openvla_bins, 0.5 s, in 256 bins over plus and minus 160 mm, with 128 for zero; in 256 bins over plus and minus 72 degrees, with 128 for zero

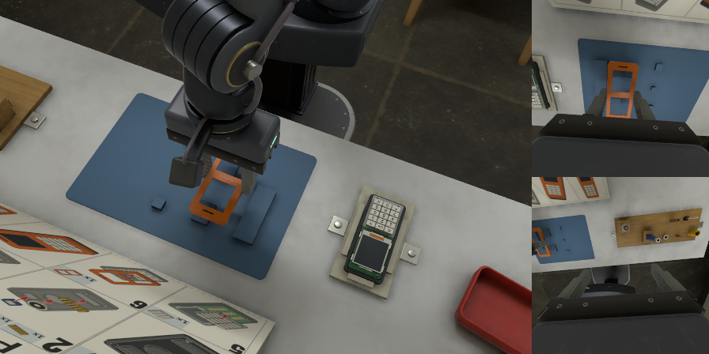R -321 -259 499, -3 50 87, -91 -36 18, 110. L -47 -3 613, -3 50 87, -92 -35 17, 47. Camera 1386, 3 -50 -87

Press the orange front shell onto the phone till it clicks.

128 128 128 128 128 128 255 215 157 113 128 128 128 84
